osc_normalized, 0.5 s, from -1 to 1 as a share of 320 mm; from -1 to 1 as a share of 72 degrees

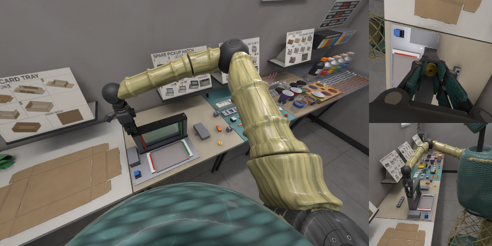R 599 188 236, 0 1 -100, 99 14 0, 23. Base. Head -11 48. Camera 127 -15 761, 65 -13 -75, -19 -98 0

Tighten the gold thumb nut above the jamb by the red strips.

[0.000, 0.000, -0.001, 0.001, 0.003, -0.784, 0.76, 0.000, 0.000, 0.000, 0.000, 0.000]
